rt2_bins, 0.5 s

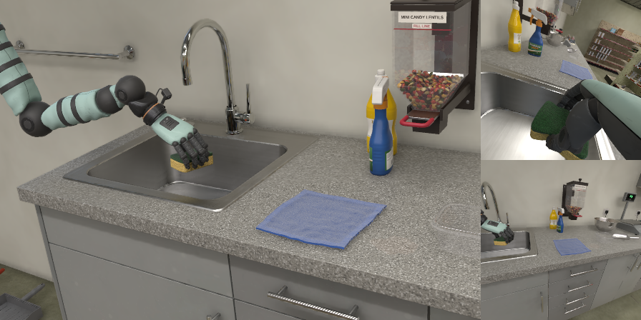R 590 144 963, 14 27 -95, 98 -19 9, 47, tips 15 11 124, 23 73 126, 5 73 126, -13 68 122, -32 68 110. Base. Camera 1551 -1015 1551, -54 76 -38, 83 54 -10

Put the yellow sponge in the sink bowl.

0 116 147 50 129 132 149 170 128 128 128 128 128 128 128 128 128 128 128 128 128 128 128 128 128 128
